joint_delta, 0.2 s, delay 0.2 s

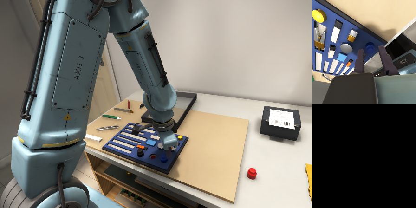R joints 8 26 0 136 -4 21 30, 404 -47 74, 0 1 -100, -70 -71 0, 32. Torso joints 503. Base. Camera 16 -303 499, 72 50 -48, 51 -85 -12

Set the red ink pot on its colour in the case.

R667543518393445576364500
